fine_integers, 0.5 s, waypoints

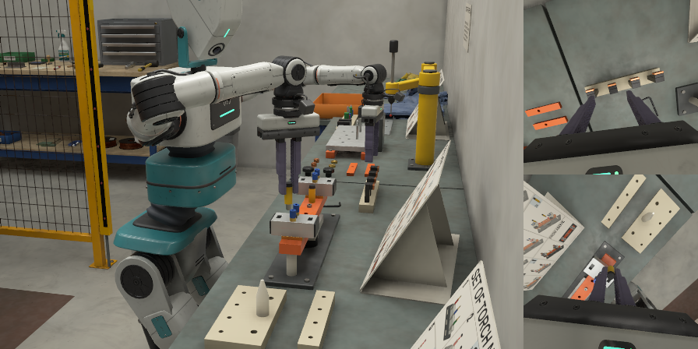R 394 -254 227, 0 -1 -100, -82 -57 0, 17. L 470 428 137, 0 0 -100, -3 -100 0, 75. Base. Camera 774 -1535 649, -31 91 -28, 95 32 -1
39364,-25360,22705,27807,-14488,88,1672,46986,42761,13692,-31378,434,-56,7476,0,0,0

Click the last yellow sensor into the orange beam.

38855,-15409,21202,27870,-14504,17,0,46993,42776,13724,-31393,433,-63,7476,4,10,4
